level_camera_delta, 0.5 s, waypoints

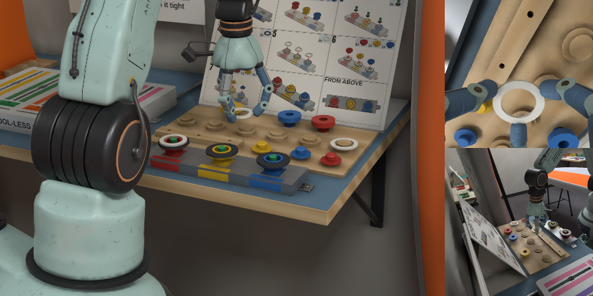R 11 508 1319, 0 100 1, 47 -1 88, 47, tips 0 -31 146, 27 16 147, -28 16 147. Camera 1431, -2 41 91, 100 4 0

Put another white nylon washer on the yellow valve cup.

R470500398500501501485t500503499i495497499m505497499
